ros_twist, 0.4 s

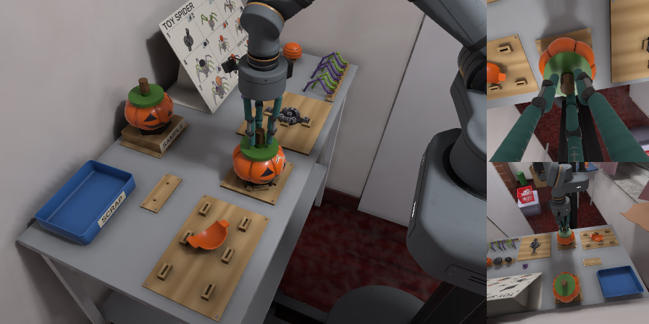R 503 -50 144, 0 0 -100, 51 -86 0, 32. Base. Camera 257 576 757, 29 -63 -72, -91 -42 0

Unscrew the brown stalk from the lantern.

twist: {linear: {x: 0.002, y: 0.000, z: 0.000}, angular: {x: 0.00, y: -0.01, z: -0.65}}
gripper: {position: 0.000}
cmd_vel: {linear: {x: 0.000, y: 0.000}, angular: {z: 0.000}}
